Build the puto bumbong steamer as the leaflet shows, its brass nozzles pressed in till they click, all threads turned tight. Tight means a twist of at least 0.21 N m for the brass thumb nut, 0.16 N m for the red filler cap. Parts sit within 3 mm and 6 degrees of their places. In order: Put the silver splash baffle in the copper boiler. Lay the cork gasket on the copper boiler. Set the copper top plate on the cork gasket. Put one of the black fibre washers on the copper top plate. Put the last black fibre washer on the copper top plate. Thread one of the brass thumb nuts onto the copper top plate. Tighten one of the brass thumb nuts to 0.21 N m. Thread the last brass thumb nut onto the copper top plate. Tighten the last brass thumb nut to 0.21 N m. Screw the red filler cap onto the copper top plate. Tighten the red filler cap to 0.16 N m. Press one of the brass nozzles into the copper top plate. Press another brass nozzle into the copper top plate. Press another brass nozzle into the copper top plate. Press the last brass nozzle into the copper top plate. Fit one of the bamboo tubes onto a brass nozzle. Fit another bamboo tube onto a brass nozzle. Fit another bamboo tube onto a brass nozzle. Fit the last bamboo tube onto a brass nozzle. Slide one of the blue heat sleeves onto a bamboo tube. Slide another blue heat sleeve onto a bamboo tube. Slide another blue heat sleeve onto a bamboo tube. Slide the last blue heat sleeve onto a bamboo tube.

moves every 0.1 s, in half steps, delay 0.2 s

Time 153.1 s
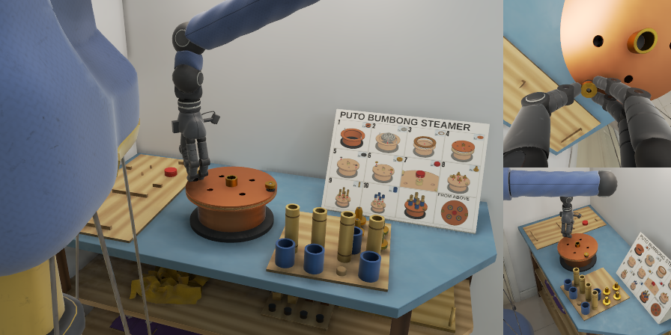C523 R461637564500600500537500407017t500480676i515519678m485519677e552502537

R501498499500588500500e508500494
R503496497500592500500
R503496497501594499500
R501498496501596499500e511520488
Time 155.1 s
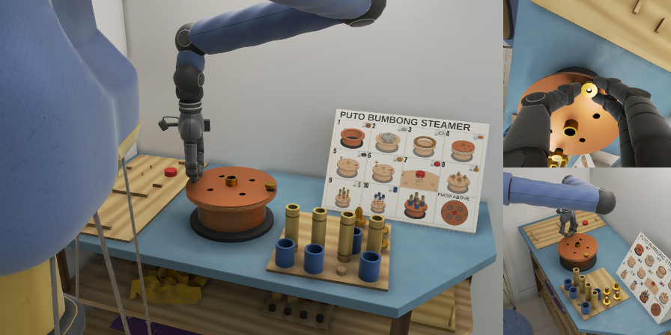C523 R462637562500600500496500600017t500480676i515520678m485519677e557519529

hold
R496496496500496500500t500509496m500493498e500488503
R496496496500494500500t500504498i500496498m500497499e499478507
R496496496500490500500t500499500i500501500m500501500e497476509
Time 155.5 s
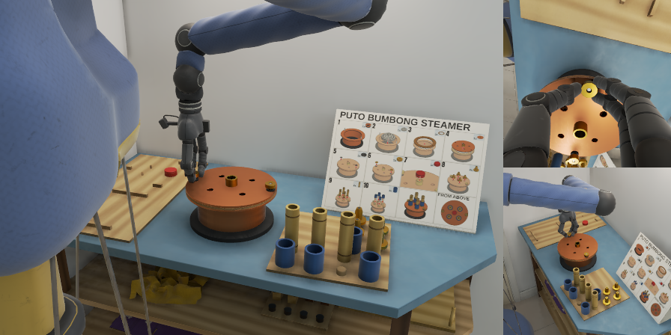C523 R461637562500600500516500599017t500480676i515520678m485519677e557520529

R497494497500482500500t500498500i500502500m500502500e499476507
R497492497500450500500t500497500i500502500m500503500
R500492497499418499500t500496500i500503500m500504500e500478506
R501494499499406499500t500495501i500505500m500505500e500478506
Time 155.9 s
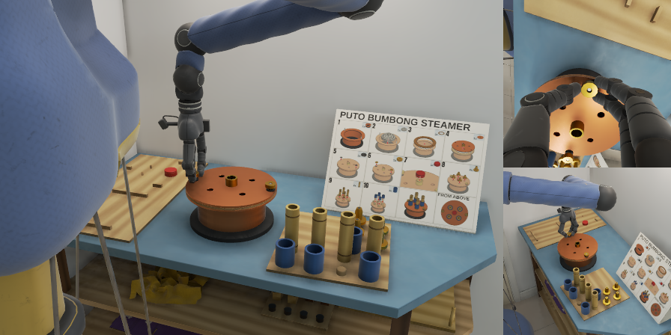C523 R461637562500600500504500600021t500478676i515522678m485521678e557515531

R500494500500404500500m500504500
R500494500500404500500t500497501e500482503
R500496500499406499500t500498500i500501500
R500496500499406499500
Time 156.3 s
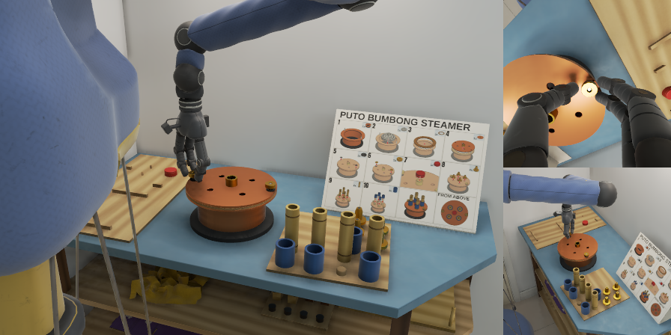C523 R462636562500600500445500584030t500474676i515527678m485526678e556511532

R500496500499406501500i500499500e500480503
R499496501499404501500
R499498501500404500500
R497498503500404500500e497482506
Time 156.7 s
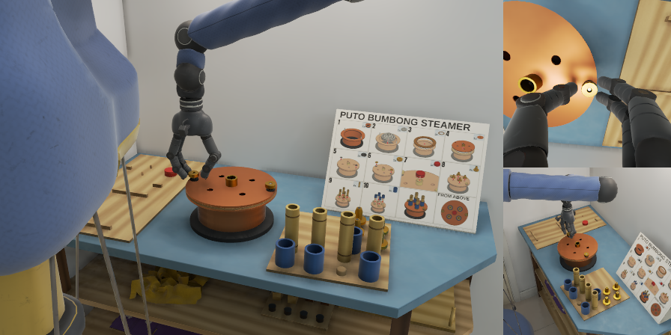C523 R462636563500600500404500527033t500472676i515528678m485527678e555506534

R497496503500406500500
R497496500500410500500e500496500
R497496500500414500500
R497498500500412500500
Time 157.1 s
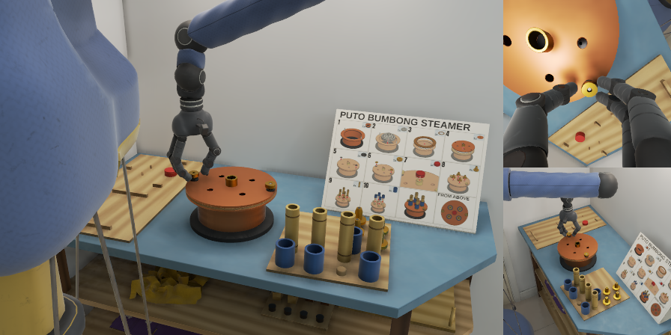C523 R462636564500600500415500448033t500472676i515527678m485527678e554502536

R494498500500406500500
R494498500499404499500e490482510
R494496500499406499500
R494496500500404500500e492476509
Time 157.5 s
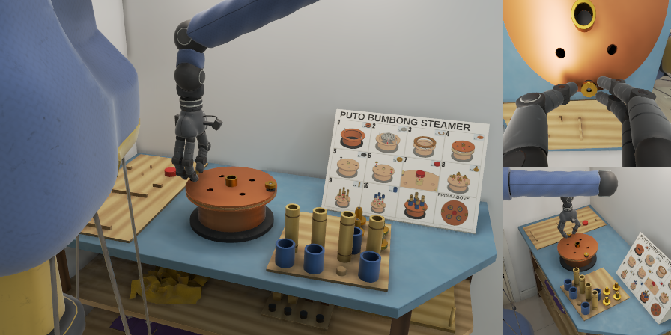C523 R462636564500600500460500409033t500472676i515527678m485527678e553501537

R494498497500404500500
R496498496500404500500
R496496496500404500500e494480506
R496496496500406500500
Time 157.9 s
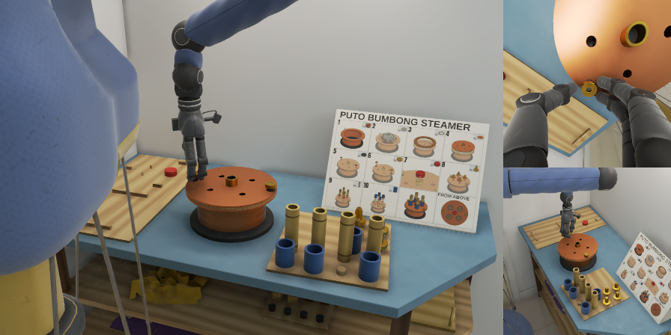C523 R461636564501600500540500408033t500472676i515527678m485527678e550496540

R496498496499404501500e490478510
R497498494499404499500
R496496496500404500500
R497496494499404501500e492480506
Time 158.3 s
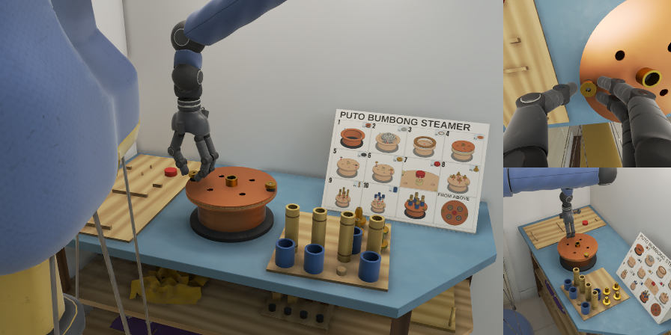C523 R461636564500600500591500459033t500472676i515527678m485527678e547491542

R498496496499404501500
R498496496500406500500
R500498494500406500500e487474507
R500500497500404500500
